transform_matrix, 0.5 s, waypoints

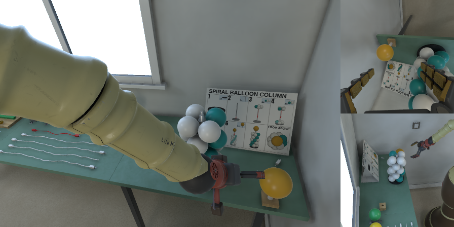R 593 -195 265, 68 -7 -73, -29 89 -35, 132. Camera 192 -329 822, 57 56 -60, 63 -77 -10
matrix: -0.673 -0.294 0.679 0.593 -0.456 0.888 -0.067 -0.195 -0.583 -0.354 -0.732 0.265; gripper: 0.132

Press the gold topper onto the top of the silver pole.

matrix: -0.676 0.036 0.736 0.657 0.020 0.999 -0.031 -0.291 -0.736 -0.006 -0.677 0.203
